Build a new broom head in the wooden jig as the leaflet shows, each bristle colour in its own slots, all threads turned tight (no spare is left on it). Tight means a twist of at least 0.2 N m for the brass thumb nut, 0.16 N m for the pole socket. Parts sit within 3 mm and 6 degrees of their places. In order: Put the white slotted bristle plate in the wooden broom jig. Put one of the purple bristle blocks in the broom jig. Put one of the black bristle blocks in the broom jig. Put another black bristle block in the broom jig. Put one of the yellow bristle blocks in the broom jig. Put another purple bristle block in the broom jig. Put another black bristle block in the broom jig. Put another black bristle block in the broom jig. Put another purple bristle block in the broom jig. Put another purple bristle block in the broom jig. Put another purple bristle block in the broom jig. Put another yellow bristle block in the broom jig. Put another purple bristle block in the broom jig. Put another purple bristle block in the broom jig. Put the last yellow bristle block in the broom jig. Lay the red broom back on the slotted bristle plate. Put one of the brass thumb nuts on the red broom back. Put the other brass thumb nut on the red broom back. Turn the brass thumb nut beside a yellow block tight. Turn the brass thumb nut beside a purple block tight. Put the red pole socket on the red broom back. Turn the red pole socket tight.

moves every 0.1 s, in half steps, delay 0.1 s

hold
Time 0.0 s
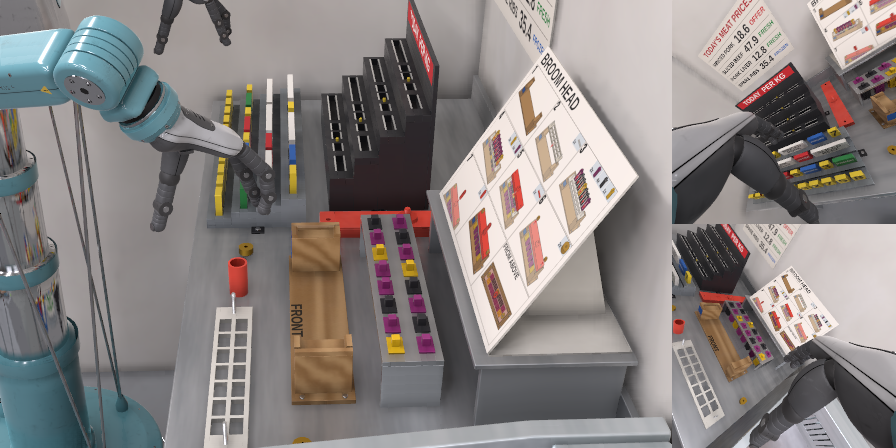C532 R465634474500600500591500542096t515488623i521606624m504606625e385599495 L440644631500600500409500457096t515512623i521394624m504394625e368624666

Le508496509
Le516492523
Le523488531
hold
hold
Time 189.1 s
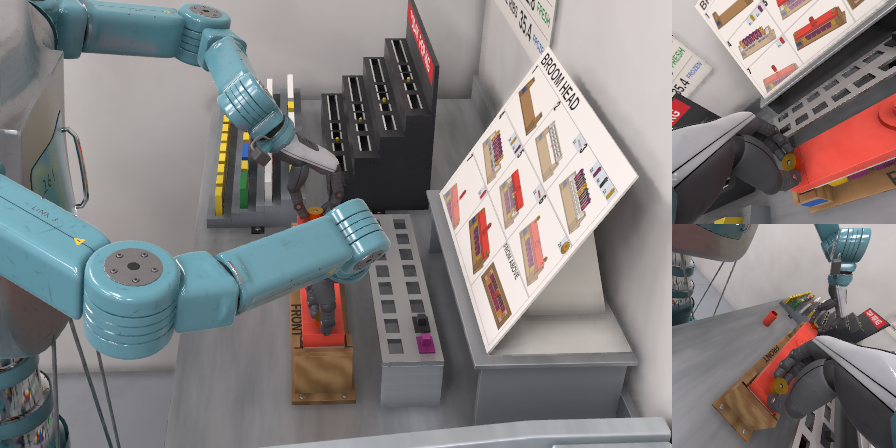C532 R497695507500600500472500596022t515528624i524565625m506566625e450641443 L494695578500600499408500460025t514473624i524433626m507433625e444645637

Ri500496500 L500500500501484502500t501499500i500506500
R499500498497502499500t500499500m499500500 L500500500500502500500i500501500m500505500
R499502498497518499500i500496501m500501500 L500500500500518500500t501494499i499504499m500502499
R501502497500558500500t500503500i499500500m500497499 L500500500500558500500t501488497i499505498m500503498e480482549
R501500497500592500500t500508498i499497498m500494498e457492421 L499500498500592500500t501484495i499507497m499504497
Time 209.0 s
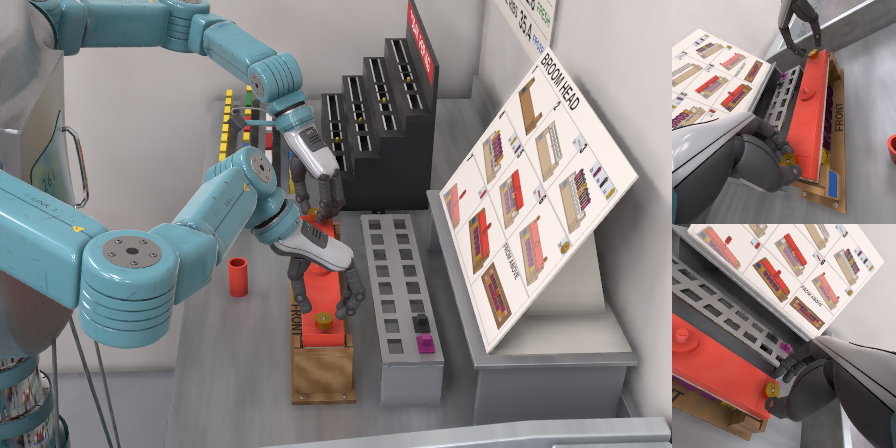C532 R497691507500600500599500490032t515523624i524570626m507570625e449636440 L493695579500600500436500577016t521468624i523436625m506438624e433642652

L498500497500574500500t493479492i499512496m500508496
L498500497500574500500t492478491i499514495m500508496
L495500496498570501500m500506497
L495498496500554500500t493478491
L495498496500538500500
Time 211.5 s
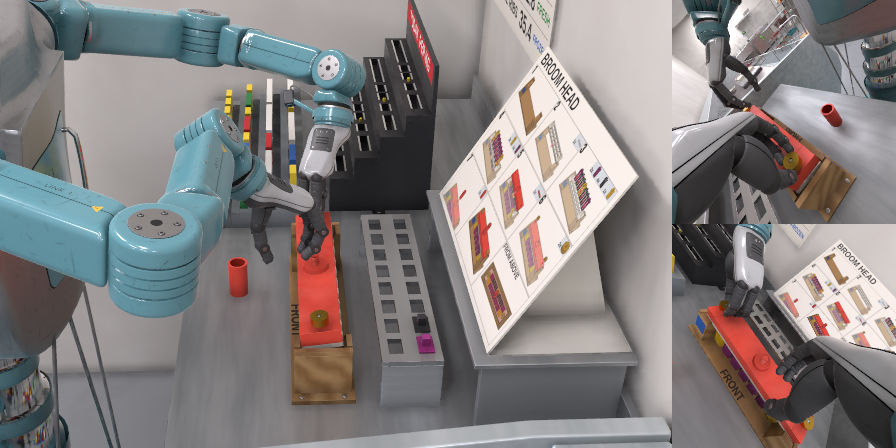C532 R481685535500600500592500539037t515520624i524573626m507573625e456634452 L493694578500600500520500598022t513472624i524432625m505439624e442645640

R452520580502464499500 L497476499t504505500i500497500m501490501
R451522581502464499500 L500468500500494500500t500507500i499497500m501491501
R452528580500462500500e513514557 L501470502500484500500t498506500i499497500m501494500
R457538572500462500500e509516553 L499472503500476500500t497504500e488482523
R461552563500464500500 L498470504500470500500e485476530
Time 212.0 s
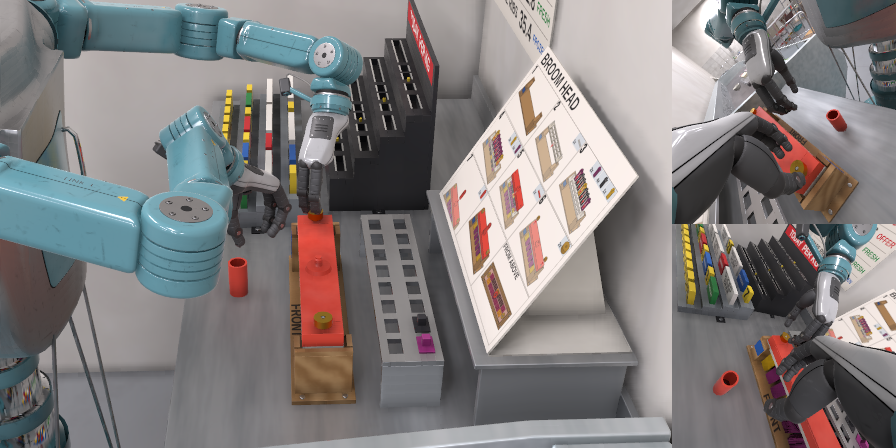C532 R468691556500600499573500568038t515520624i524573626m507573625e459639467 L493688578500600500512500599038t518480624i524427625m506427625e441641643

R471560545503468501500 L498468504500466500500e482480529
R485560525503474501500 L497468507500464500500
R495544510500482500500 L496468512500466500500t499500500
R498520504500492500500 L492474519500466500500
R500504500 L491478524500466500500
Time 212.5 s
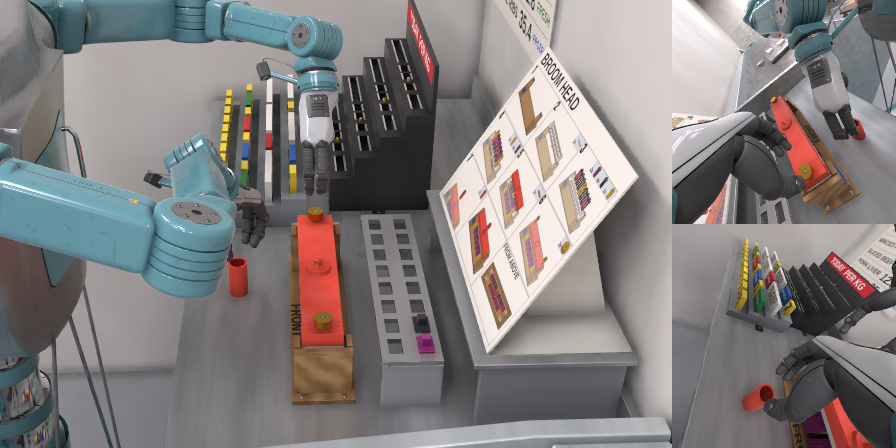C532 R463704564500600500555500584038t515520624i524573626m507573625e459645472 L492680580500600500482500598040t516481624i524426625m506426625e436637651

L490482527500466500500
L489484528500466500500
L489484528500464500500
L490484529500466500500
L489486528500466500500
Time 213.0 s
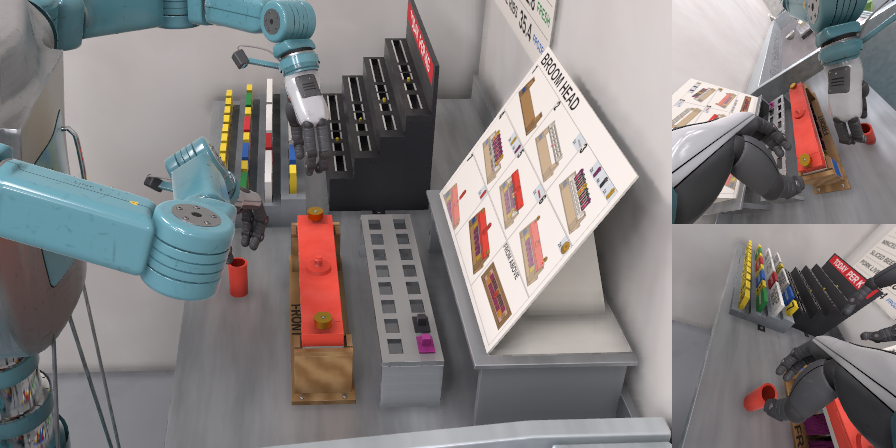C532 R463705564500600500555500584038t515520624i524573626m507573625e459645471 L490675587500600501454500589040t515481624i524426625m506426625e429634658

L491488524500470500500
L492490519500478500500
L497494511498488501500
hold
L500500500500498500500
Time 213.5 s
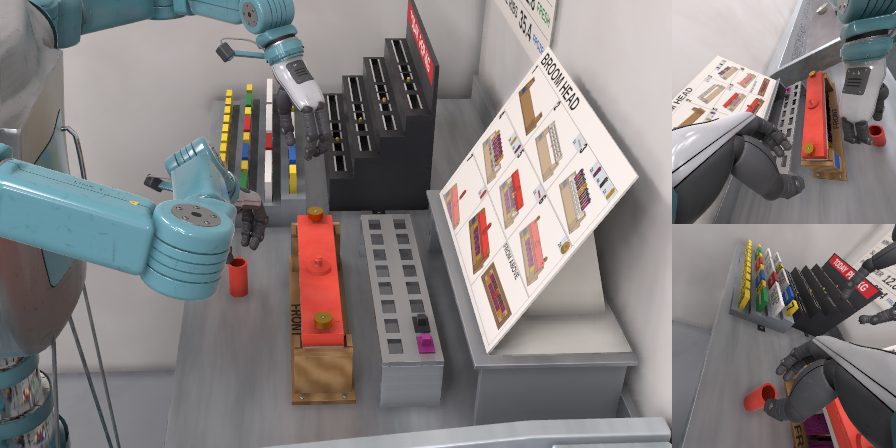C532 R463705564500600500555500584038t515520624i524573626m507573625e459645471 L488672592500600500435500576040t515481624i524426625m506426625e423632663

hold
hold
hold
R497528499500498500500
R495552496t500503500i500496500m500497500
